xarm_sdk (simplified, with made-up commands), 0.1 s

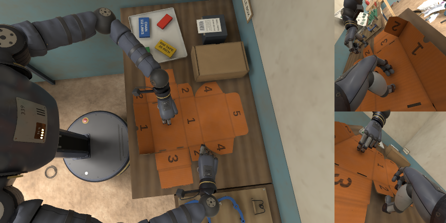R 654 -157 35, 9 38 -92, 19 90 39, 27, tips 16 18 106, 16 77 107, 6 44 74, -10 40 66, -22 39 59. L 518 40 17, 2 0 -100, -17 99 0, 26, tips 9 -24 123, 23 -65 125, 6 -66 124, -10 -41 59, -21 -40 54. Base. Camera 505 -149 902, 3 23 -97, 99 -12 0
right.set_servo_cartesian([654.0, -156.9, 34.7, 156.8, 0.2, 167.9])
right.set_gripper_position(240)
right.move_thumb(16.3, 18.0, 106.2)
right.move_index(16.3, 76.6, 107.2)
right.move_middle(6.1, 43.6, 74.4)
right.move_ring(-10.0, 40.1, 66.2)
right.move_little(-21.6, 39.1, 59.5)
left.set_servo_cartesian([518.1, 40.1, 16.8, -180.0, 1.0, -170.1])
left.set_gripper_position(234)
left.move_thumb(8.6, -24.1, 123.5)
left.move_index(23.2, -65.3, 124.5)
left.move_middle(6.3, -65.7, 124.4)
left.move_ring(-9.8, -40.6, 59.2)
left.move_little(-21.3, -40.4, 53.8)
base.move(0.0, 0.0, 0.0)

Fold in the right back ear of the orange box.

right.set_servo_cartesian([657.1, -167.3, 12.4, 164.2, -0.1, 167.9])
right.set_gripper_position(237)
right.move_thumb(16.8, 17.9, 105.9)
right.move_index(16.3, 76.7, 107.3)
right.move_middle(6.1, 43.8, 75.0)
right.move_ring(-10.0, 40.4, 66.8)
right.move_little(-21.4, 39.2, 59.5)
left.set_servo_cartesian([514.3, 41.5, -3.6, -180.1, 0.0, -170.2])
left.set_gripper_position(216)
left.move_thumb(15.6, -27.6, 123.5)
left.move_index(23.2, -66.9, 124.8)
left.move_middle(6.3, -67.3, 124.4)
left.move_ring(-9.7, -41.6, 58.6)
left.move_little(-21.1, -40.3, 53.1)
